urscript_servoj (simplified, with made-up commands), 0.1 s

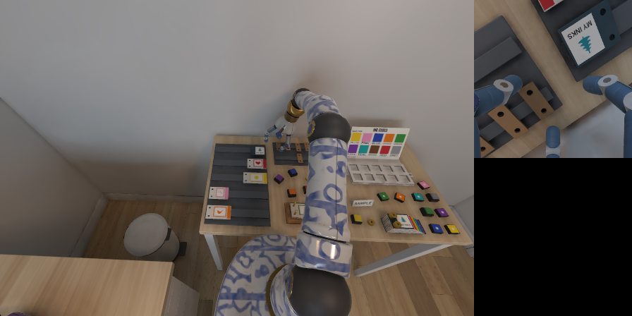R joints 12 64 11 54 6 65 -38, 678 -17 46, 0 25 -97, 88 46 12, 75, tips 0 -46 147, 39 23 147, -39 23 146. Torso joints 545. Base. Camera 16 153 743, 62 1 -78, 2 -100 0
servoj([0.2124, 1.1133, 0.1870, 0.9340, 0.0961, 1.1345, -0.6686])
rq_move(121)
set_thumb([0.000, -0.046, 0.147])
set_index([0.039, 0.023, 0.147])
set_middle([-0.039, 0.023, 0.146])
set_torso([0.545])
set_base([0.000, 0.000, 0.0000])

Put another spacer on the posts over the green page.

servoj([0.2130, 1.1319, 0.1873, 0.9384, 0.0962, 1.1111, -0.6739])
rq_move(129)
set_thumb([0.000, -0.042, 0.146])
set_index([0.035, 0.020, 0.146])
set_middle([-0.035, 0.020, 0.146])
set_base([0.000, 0.000, 0.0001])
